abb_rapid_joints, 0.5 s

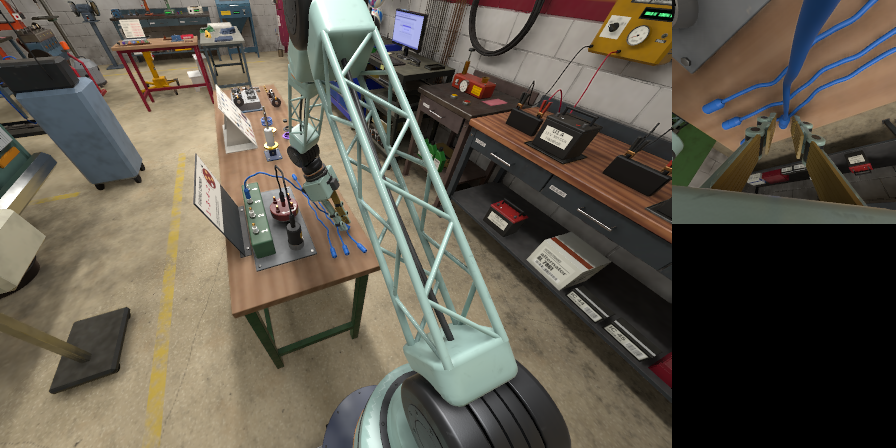R joints 0 52 101 -28 48 -27, 724 -112 841, -29 -35 -89, 77 -64 0, 30. Torso joints 154. Camera 55 181 1585, 65 -25 -72, -36 -93 0
MoveAbsJ [-0.4,52.4,101.2,-27.6,48.1,-27.3], vmax, fine, tool0;
g_MoveTo 30.1;
Set_torso [154.5];

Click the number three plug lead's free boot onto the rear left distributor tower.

g_MoveTo 1.0;
